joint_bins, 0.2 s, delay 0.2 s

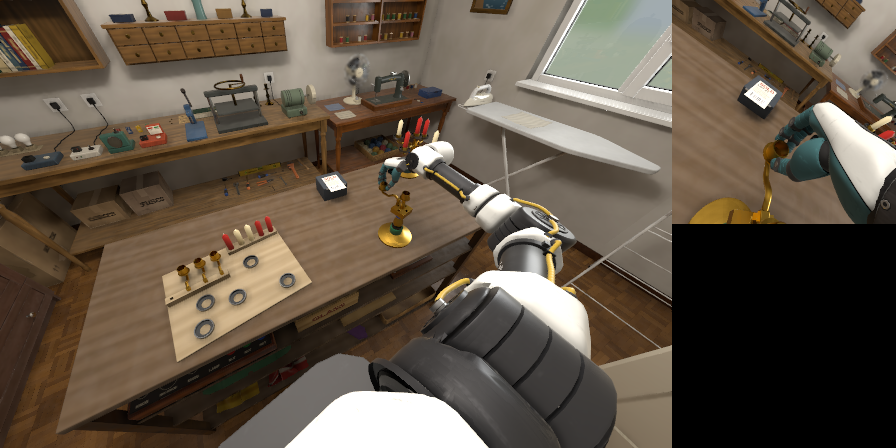R joints 6 71 82 77 -46 -2, 481 -611 205, 19 7 -98, 98 -11 18, 17, tips 14 32 126, 22 68 128, 3 61 128, -10 40 66, -21 39 60. Torso joints 442. Base. Head -37 46. Camera 55 -57 696, 55 -42 -72, -61 -79 0

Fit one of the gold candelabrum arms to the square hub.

128 127 127 127 128 127 7 128 128 128 128 128 128 128 128 128 128 128 128 128 128 128 128 128 128 128 128 128
